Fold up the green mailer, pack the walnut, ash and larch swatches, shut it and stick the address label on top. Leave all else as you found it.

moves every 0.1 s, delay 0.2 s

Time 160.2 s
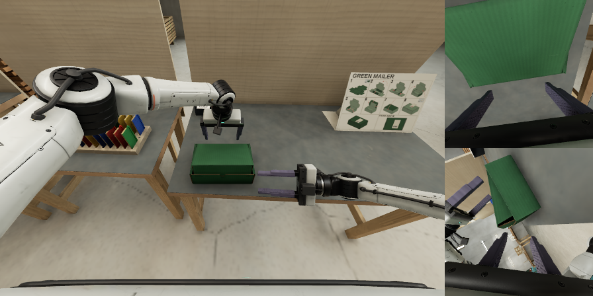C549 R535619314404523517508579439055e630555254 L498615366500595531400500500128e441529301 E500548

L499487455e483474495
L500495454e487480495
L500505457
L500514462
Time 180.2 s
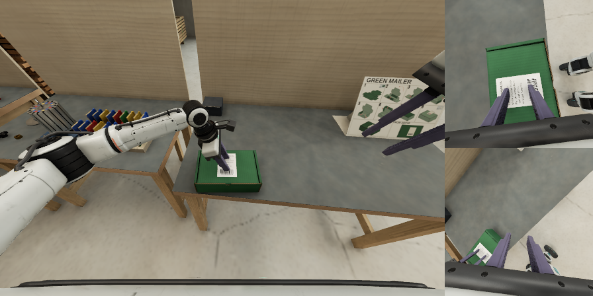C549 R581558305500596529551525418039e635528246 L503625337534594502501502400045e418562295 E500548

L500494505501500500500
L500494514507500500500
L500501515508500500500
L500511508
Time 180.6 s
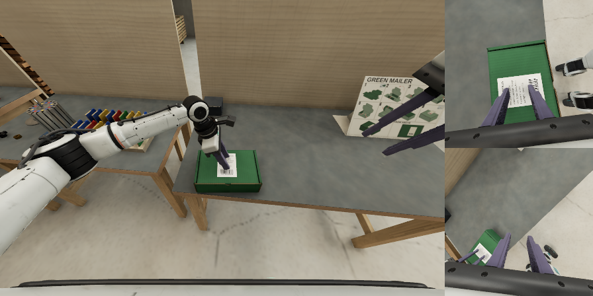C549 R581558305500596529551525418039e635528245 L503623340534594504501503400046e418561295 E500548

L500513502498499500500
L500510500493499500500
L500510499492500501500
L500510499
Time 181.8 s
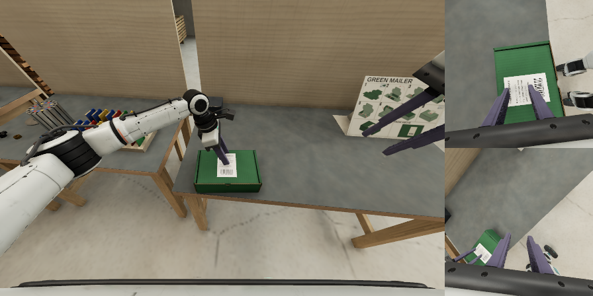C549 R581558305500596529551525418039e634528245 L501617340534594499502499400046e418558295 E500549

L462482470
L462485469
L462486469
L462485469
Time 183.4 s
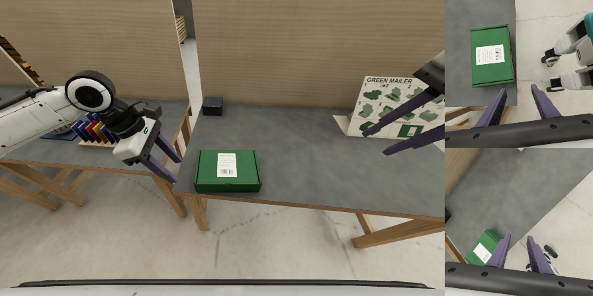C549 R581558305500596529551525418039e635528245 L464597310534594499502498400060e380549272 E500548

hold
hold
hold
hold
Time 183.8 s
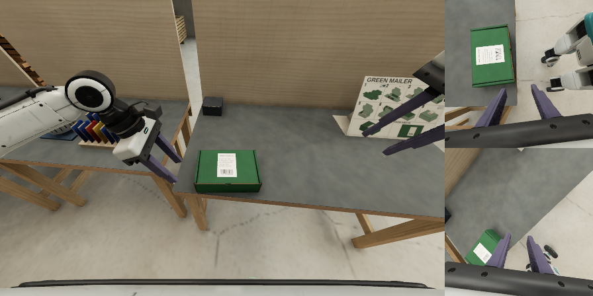C549 R581558305500596529551525418039e635528245 L464597310534594499502498400060e380549272 E500548

done
